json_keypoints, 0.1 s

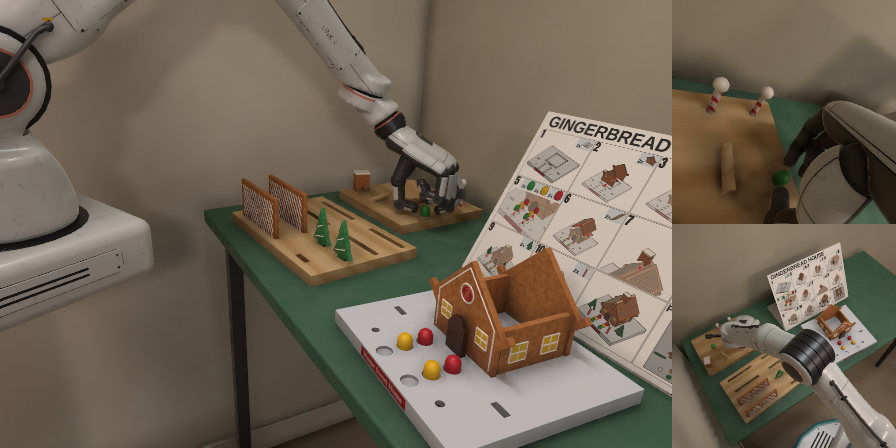R 751 -220 804, 1 -1 -100, 45 -89 2, 16, tips 24 40 155, 24 93 157, 9 62 105, -14 57 94, -31 55 85. Base. Camera -171 -673 1181, 74 55 -37, 61 -80 3
{"arm": {"points": [750.4, -218.0, 923.5, 743.4, -203.7, 803.2, 759.6, -235.8, 803.8], "thumb": [24.1, 40.5, 154.6], "index": [24.1, 93.5, 156.8], "middle": [8.6, 62.1, 104.9], "ring": [-13.8, 57.3, 93.8], "little": [-30.6, 55.2, 84.8]}, "base": [0.0, 0.0, 0.000]}

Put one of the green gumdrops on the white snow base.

{"arm": {"points": [750.6, -217.9, 923.8, 745.0, -206.3, 803.6, 758.4, -232.9, 804.1], "thumb": [24.1, 44.5, 154.6], "index": [24.1, 88.5, 156.8], "middle": [8.3, 62.3, 104.9], "ring": [-13.9, 57.2, 93.0], "little": [-30.3, 55.1, 84.8]}, "base": [-0.3, 0.0, 0.000]}
